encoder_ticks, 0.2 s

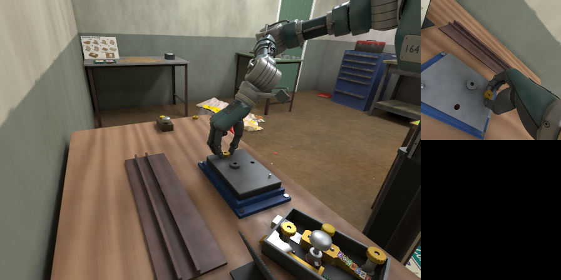R joints 65 45 -92 111 33 -58 64, 522 -69 59, 0 0 -100, 96 29 0, 16, tips 16 31 124, 23 63 125, 6 61 125, -10 43 56, -22 42 51. Torso joints 813. Base. Camera 667 450 361, -17 -88 -45, -98 17 4
2793,2564,1003,3308,2422,1386,2780,16,16,31,124,23,63,125,6,61,125,-10,43,56,-22,42,51,813,0,0,2048

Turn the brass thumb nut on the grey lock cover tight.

2769,2539,1024,3318,2370,1283,2893,1,18,50,118,22,52,122,5,50,120,-10,43,56,-21,42,51,813,0,0,2048
